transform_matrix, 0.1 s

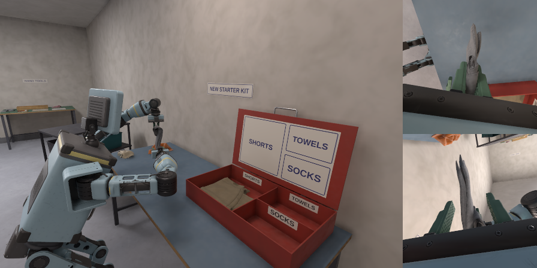R 540 72 1089, 28 96 -1, -96 28 0, 59. L 579 176 1189, 1 0 -100, 95 -31 1, 13. Base. Camera -8 -1190 1561, 57 78 -26, 81 -59 1
right matrix: -0.003 -0.959 0.284 0.540 -0.007 0.284 0.959 0.072 -1.000 0.001 -0.007 1.089; gripper: 0.059
left matrix: 0.307 0.952 0.007 0.579 0.952 -0.307 -0.003 0.176 -0.001 0.007 -1.000 1.189; gripper: 0.013
base: 0.000 0.000 0.000

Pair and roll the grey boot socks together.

right matrix: -0.002 -0.958 0.285 0.540 -0.006 0.285 0.958 0.072 -1.000 0.000 -0.007 1.089
left matrix: 0.307 0.952 0.006 0.579 0.952 -0.307 -0.003 0.176 -0.001 0.006 -1.000 1.189; gripper: 0.007
